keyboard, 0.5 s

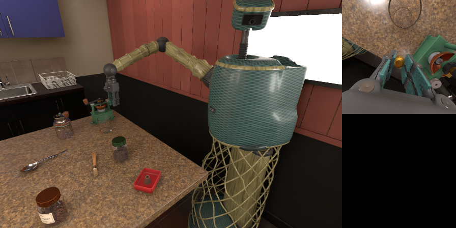R -407 468 1229, 0 100 -1, -84 0 54, 24. Base. Camera 637, 0 41 91, 100 0 0

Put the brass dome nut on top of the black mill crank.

> a75 r43 w38 q45 x24
